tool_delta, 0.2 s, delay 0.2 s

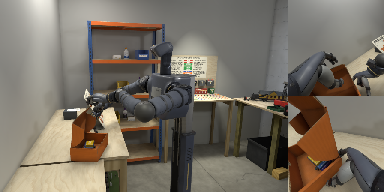R -361 550 1353, 30 75 -59, -89 0 -45, 85, tips 15 -4 124, 24 96 126, 6 97 125, -10 41 66, -22 39 59. L -308 331 1299, -51 78 37, 83 56 -5, 58, tips 15 -10 124, 23 -83 125, 6 -84 125, -10 -40 65, -21 -39 59. Base. Camera 607, 0 20 98, 100 -1 0

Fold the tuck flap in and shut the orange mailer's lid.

R500500500500500500499t500500500i500501500m500500500r500500500l500500499 L503454491451500482499t500500500i500499500m500500500r500500500l500500500 B500500500
